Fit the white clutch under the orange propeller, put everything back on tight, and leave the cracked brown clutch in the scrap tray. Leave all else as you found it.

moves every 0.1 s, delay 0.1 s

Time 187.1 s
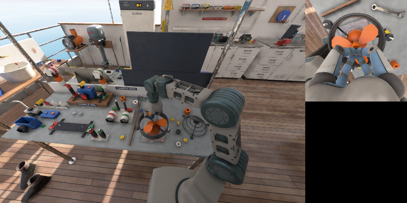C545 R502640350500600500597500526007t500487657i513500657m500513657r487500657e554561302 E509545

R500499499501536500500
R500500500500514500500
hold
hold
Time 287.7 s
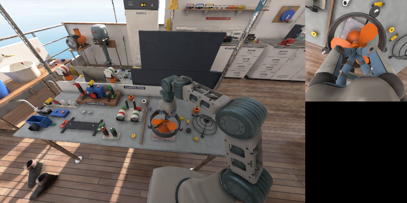C545 R522640352500600500591500458005t500488657i513500658m500512656r488500657e564564294 E509545

R500500500500441500500i499500500m500501501r499500500e500501500
R500500500500439500500i500500499m500501501
R500500499500439500500i500500499
R500500500500439500500
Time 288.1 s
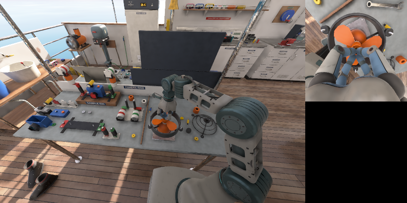C545 R522639353500600500595500532007t500487657i513500658m500513657r487500657e565563295 E509545

R500500500500439500500
R500499500500439500500
R500500500500439500500e500501500
R500500500500439500500
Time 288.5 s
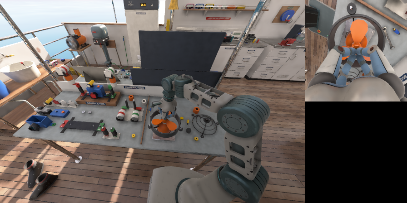C545 R522639352499600500534500594007t500487657i513500657m500513658r487500657e565562295 E509545

R500500500500439500500i500500501
R500500501500439499500
R500500500501439499500
R500500499500439500500
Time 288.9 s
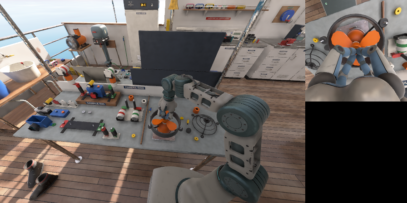C545 R522639353500600500448500585007t500487657i514500658m500513658r487500657e565562295 E509545

R500500500500439500500e500501500
R500500501500439500500
R500500500500439500500
R500500500500439500500
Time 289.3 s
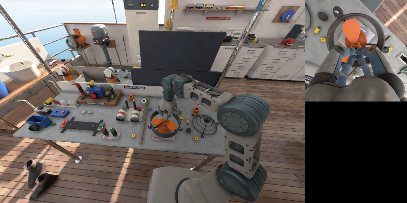C545 R522639353500600500401500513007t500487657i514500658m500513658r487500657e565561296 E509545

R500500500501439500500
R500500499501439500500
R500500500500439500500e500502499
R500500500500439500500
